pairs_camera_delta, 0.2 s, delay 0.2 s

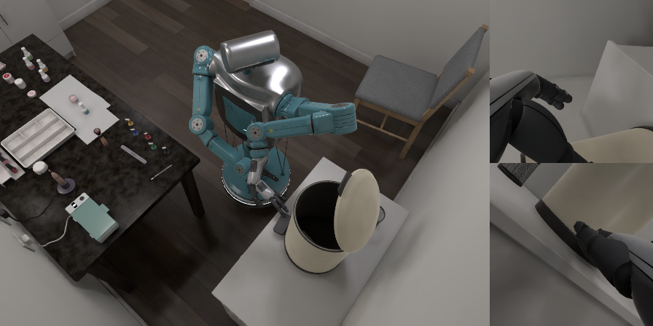R 125 194 1518, 31 76 57, 53 35 -77, 26, tips 56 104 74, 27 143 97, 4 146 110. L 82 102 1223, 54 68 49, 56 -73 40, 96, tips 15 12 123, 22 -104 125, 4 -106 125. Camera 2246, -1 -49 -87

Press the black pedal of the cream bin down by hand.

R: position x=+0 y=-8 z=-14 rotation rx=+0.1 ry=+0.0 rz=+0.0 grip=+4 index index_x=+0 index_y=+0 index_z=+0 middle middle_x=+0 middle_y=+9 middle_z=-9 | L: position x=+0 y=+0 z=+0 thumb thumb_x=+0 thumb_y=+0 thumb_z=+0 index index_x=+0 index_y=-1 index_z=+0 middle middle_x=+0 middle_y=+0 middle_z=+0
